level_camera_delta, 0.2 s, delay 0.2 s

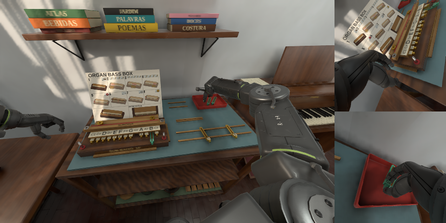R 272 455 671, 1 100 4, 31 -4 95, 19, tips 12 24 104, 20 55 105, 5 55 104, -9 35 47, -18 35 43. L -467 367 297, 0 100 0, -49 0 -87, 32, tips 12 -17 104, 20 -62 105, 5 -61 105, -8 -34 55, -18 -32 50. Base. Head -24 40. Camera 519, 0 64 76, 100 0 0

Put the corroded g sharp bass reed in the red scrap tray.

R502531498500501500485t502513497i499493498m500493498r500500500l500500500 L500500500500500500499t500500500m500501500r500500500l501500500 B500500500 E501500
